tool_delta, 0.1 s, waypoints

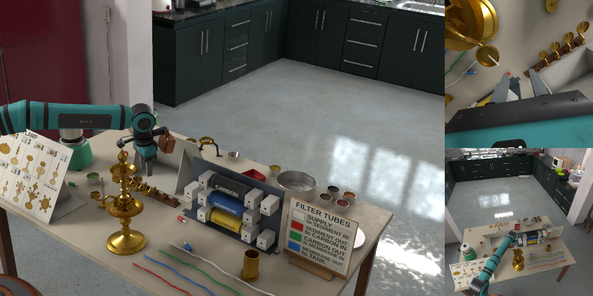R -235 948 1615, 4 99 10, -53 -7 84, 42. Base. Camera 1173, 2 46 89, 100 -5 0

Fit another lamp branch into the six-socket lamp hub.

R483544540497469485500 B500500500
